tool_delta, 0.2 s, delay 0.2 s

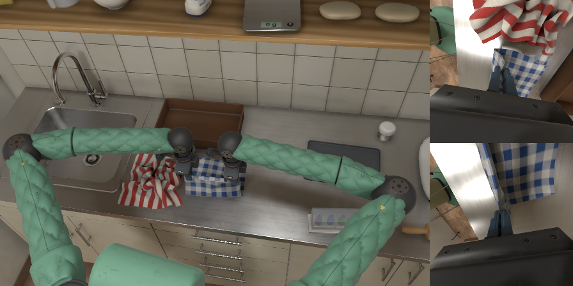R -49 1246 789, -1 100 -2, 19 2 98, 3. L -214 1245 822, 0 100 -2, 19 2 98, 8. Base. Camera 1351, -8 79 61, 100 10 0

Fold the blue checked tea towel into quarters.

R502583534507499500497 L504581535507501500497 B500500500
